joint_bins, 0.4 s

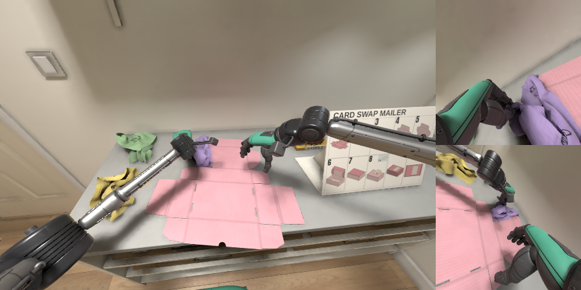R joints 87 71 -83 124 73 -54 20, 471 -171 123, 0 -1 -100, 80 59 0, 78, tips 15 0 125, 21 93 126, 4 94 126, -12 94 122, -27 95 107. L joints 52 18 -54 86 -5 -69 62, 655 67 42, 34 5 -94, -93 -13 -34, 0, tips 16 -38 125, 22 -52 126, 4 -49 125, -12 -47 122, -27 -88 110. Torso joints 230. Base. Head -6 33. Camera 150 -9 489, 75 -8 -66, -10 -99 1

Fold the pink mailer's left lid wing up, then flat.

126 132 128 130 140 133 105 206 128 128 128 128 128 128 128 128 128 128 128 128 128 128 128 129 136 129 137 143 140 112 0 128 128 128 128 128 128 128 128 128 128 128 128 128 128 128 128 128 128 128 128 128
